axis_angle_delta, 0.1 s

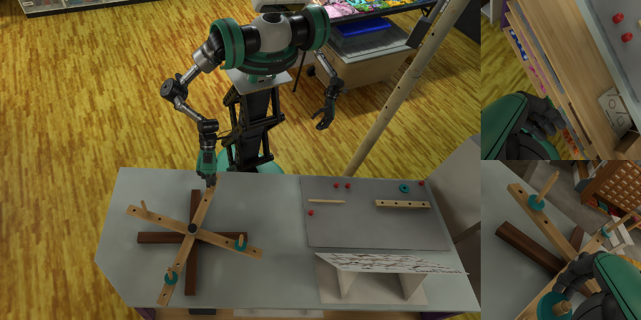R 400 -417 1024, -1 1 -100, 92 -40 -2, 38, tips 14 19 124, 23 71 125, 6 72 125, -10 43 56, -22 41 51. L 238 217 946, 12 -90 -41, -59 -40 70, 52, tips 15 -13 124, 21 -80 125, 4 -81 125, -12 -80 121, -27 -83 110. Base. Camera 1029 -666 2077, -51 30 -80, 41 91 8

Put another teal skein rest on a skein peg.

right position: 4.2 3.3 0.0; rotation: 0.78 -0.60 0.20 0.2; gripper: 2.3; thumb: 0.2 1.8 -0.4; index: 0.0 -1.0 -0.2; middle: 0.0 -0.8 -0.3; ring: 0.0 -0.1 0.0; little: 0.1 0.0 0.1
left position: 0.0 0.0 0.0; thumb: 0.0 0.1 0.0; index: 0.0 0.0 0.0; middle: 0.0 -0.1 0.0; ring: 0.0 0.0 0.0; little: 0.0 0.1 0.0
base: 0.0 0.0 0.0
